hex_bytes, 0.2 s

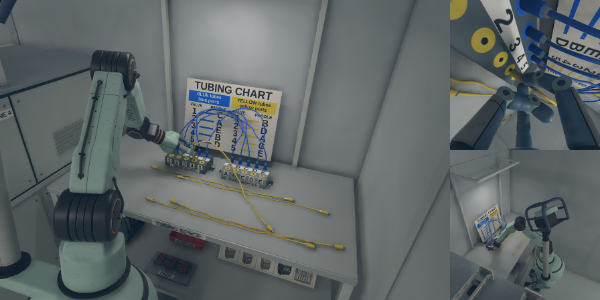R -111 629 1077, 78 57 26, 57 -82 9, 14, tips 0 28 100, 8 0 141, -9 1 143. Base. Camera 712, 2 49 87, 100 -4 0

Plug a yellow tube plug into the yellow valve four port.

7F87F580F800800800EC8800800800800800800800800800800800800
